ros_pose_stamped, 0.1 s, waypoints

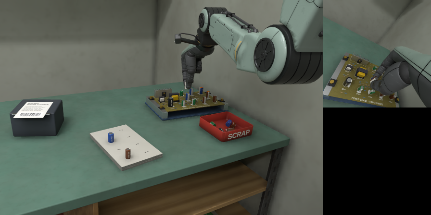R 687 -81 894, 4 1 -100, 98 -21 4, 0, tips 19 44 149, 21 70 150, 8 54 76, -13 51 67. Camera -141 365 1177, 85 -36 -38, -37 -93 5
pose: {position: {x: 0.6868, y: -0.0810, z: 0.8943}, orientation: {x: 0.779, y: 0.627, z: 0.017, w: 0.010}}
gripper: {position: 0.0000}
thumb: {thumb_x: 0.0194, thumb_y: 0.0440, thumb_z: 0.1488}
index: {index_x: 0.0214, index_y: 0.0701, index_z: 0.1504}
middle: {middle_x: 0.0080, middle_y: 0.0539, middle_z: 0.0757}
ring: {ring_x: -0.0133, ring_y: 0.0515, ring_z: 0.0671}

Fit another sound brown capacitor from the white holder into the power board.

pose: {position: {x: 0.7016, y: -0.1070, z: 0.8934}, orientation: {x: 0.851, y: 0.524, z: 0.011, w: 0.017}}
gripper: {position: 0.0008}
thumb: {thumb_x: 0.0206, thumb_y: 0.0567, thumb_z: 0.1445}
index: {index_x: 0.0234, index_y: 0.0578, index_z: 0.1459}
middle: {middle_x: 0.0080, middle_y: 0.0540, middle_z: 0.0762}
ring: {ring_x: -0.0133, ring_y: 0.0511, ring_z: 0.0673}
